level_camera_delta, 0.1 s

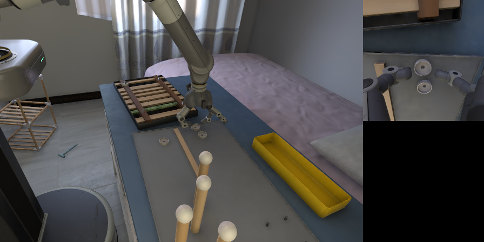R 103 559 776, 5 100 2, 94 -6 33, 43, tips 0 -35 158, 30 124 158, 0 32 160, -30 123 158. Base. Camera 1366, 4 57 82, 100 -7 0

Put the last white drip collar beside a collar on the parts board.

R486473512500499501500t500500500i500501500m500500500r500501499 B500500500
